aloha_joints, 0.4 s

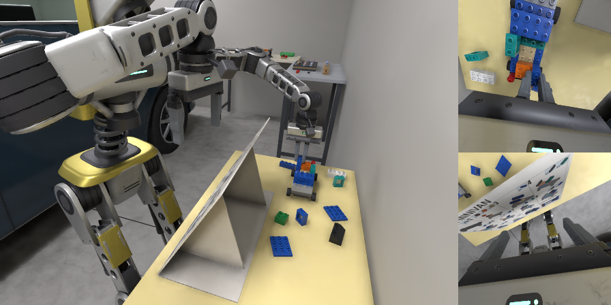R joints 100 22 -75 110 -75 104 -88, 340 -36 321, 0 0 -100, 0 -100 0, 110. L joints 84 69 -103 91 88 -72 -53, 435 407 89, 0 -1 -100, -97 -26 0, 14. Torso joints 409. Base. Camera 676 -440 532, -48 75 -45, 84 55 3
[1.473, 1.207, -1.792, 1.585, 1.533, -1.254, -0.925, 0.13, 1.745, 0.381, -1.317, 1.927, -1.301, 1.807, -1.542, 1.00, 0.409, 0.000, 0.000, 0.000]

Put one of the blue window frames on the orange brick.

[1.474, 1.204, -1.793, 1.587, 1.526, -1.258, -0.917, 0.23, 1.745, 0.381, -1.317, 1.926, -1.302, 1.807, -1.542, 1.00, 0.409, 0.000, 0.000, 0.000]
